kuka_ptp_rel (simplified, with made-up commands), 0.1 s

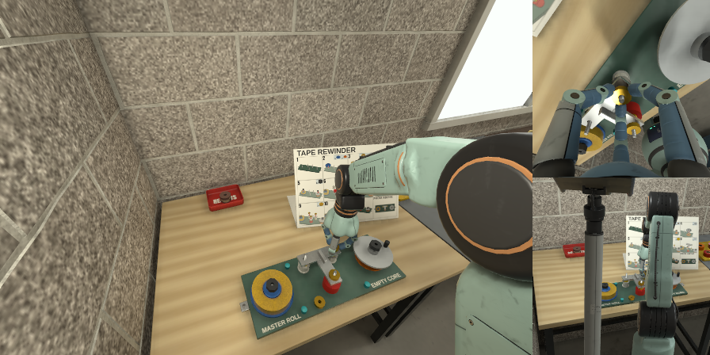R joints 4 16 103 1 51 150, 450 -30 73, -1 0 -100, -90 -44 1, 23, tips 0 -19 146, 17 10 146, -18 9 146. Torso joints 185. Base. Camera 65 205 619, 81 -5 -58, -6 -100 0

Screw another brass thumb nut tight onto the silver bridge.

PTP_REL {A1 -0.07, A2 -0.30, A3 0.51, A4 -0.20, A5 -0.60, A6 6.02}
GRIP(8.5)
